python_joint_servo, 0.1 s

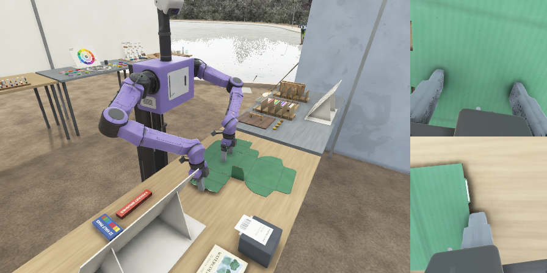R joints 66 70 84 109 -94 -67 60, 450 -305 800, 14 6 -99, 7 -100 -5, 0. L joints 73 18 77 90 -83 -85 101, 442 10 795, 0 0 -100, 1 -100 0, 89. Torso joints 792. Base. Camera 833 -1007 1514, -41 77 -48, 88 48 3
right.servo_j([1.148, 1.217, 1.459, 1.906, -1.640, -1.174, 1.050])
right.gripper.move(0.000)
left.servo_j([1.268, 0.319, 1.338, 1.562, -1.443, -1.484, 1.769])
left.gripper.move(0.089)
torso.move(0.792)
base.move(0.000, 0.000, 0.000)

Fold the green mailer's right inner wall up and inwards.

right.servo_j([1.111, 1.339, 1.472, 2.010, -1.764, -0.913, 1.032])
left.servo_j([1.253, 0.315, 1.332, 1.547, -1.459, -1.468, 1.752])
left.gripper.move(0.090)
